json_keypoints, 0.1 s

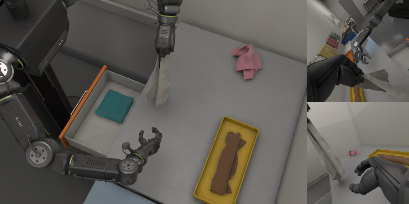R 583 -110 1029, -51 72 -47, 82 58 -1, 30, tips 13 18 105, 20 61 105, 5 61 105, -8 34 55, -18 33 50. L 548 95 1254, 8 2 -100, -18 98 0, 0, tips 12 -31 105, 21 -40 105, 5 -39 105, -9 -36 47, -18 -35 43. Base. Camera 806 -534 2172, -20 42 -88, 91 41 -1
{"right": {"points": [644.3, -196.2, 1085.5, 562.4, -124.4, 1029.2, 603.6, -95.4, 1028.9], "thumb": [12.8, 18.0, 104.5], "index": [19.8, 60.7, 105.3], "middle": [5.5, 61.1, 105.1], "ring": [-8.1, 34.3, 55.4], "little": [-18.0, 33.0, 49.9]}, "left": {"points": [538.7, 93.4, 1373.3, 546.5, 105.2, 1253.7, 550.2, 85.5, 1253.7], "thumb": [11.9, -31.1, 105.0], "index": [20.5, -39.6, 104.7], "middle": [5.4, -39.5, 105.2], "ring": [-8.5, -36.2, 46.8], "little": [-18.4, -35.1, 43.0]}, "base": [0.0, 0.0, 0.000]}

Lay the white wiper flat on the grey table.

{"right": {"points": [642.5, -194.5, 1086.0, 561.4, -121.9, 1029.8, 602.6, -93.4, 1029.4], "thumb": [12.8, 18.2, 104.5], "index": [19.4, 60.9, 104.9], "little": [-17.8, 33.0, 50.0]}, "left": {"points": [538.7, 93.4, 1373.4, 546.5, 105.4, 1253.8, 550.2, 85.2, 1253.8], "thumb": [13.5, -43.7, 100.8], "index": [17.9, -33.5, 102.1], "middle": [4.8, -35.2, 102.8], "ring": [-9.0, -35.7, 47.1], "little": [-17.9, -34.3, 43.7]}, "base": [0.1, 0.0, 0.000]}
